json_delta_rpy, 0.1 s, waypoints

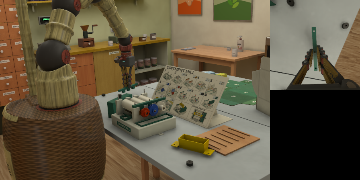R 555 427 783, 0 1 -100, -37 93 0, 13. Base. Camera -219 -1152 1254, 44 85 -28, 88 -47 -6

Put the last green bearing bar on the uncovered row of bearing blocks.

{"arm": {"position": {"x": -34.8, "y": -77.4, "z": 51.8}, "rotation": {"roll": -0.3, "pitch": 0.3, "yaw": 0.8}, "grip": 0.00}, "base": {"forward": 0.9, "left": 0.1, "turn_left": 0.0}}
